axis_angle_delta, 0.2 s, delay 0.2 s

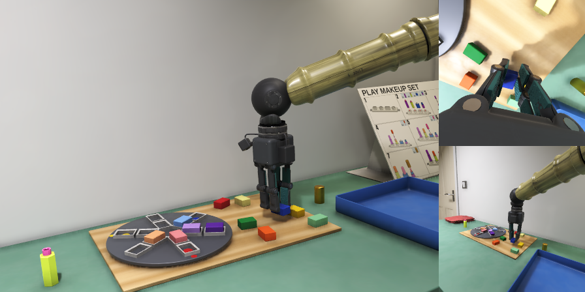R 802 -157 53, -1 0 -100, 5 -100 0, 23. Camera 142 492 371, 78 -59 -20, -61 -79 -5

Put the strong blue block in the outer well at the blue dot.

position: 1.7 2.0 2.6; rotation: 0.01 0.00 -1.00 14.8; gripper: 1.3
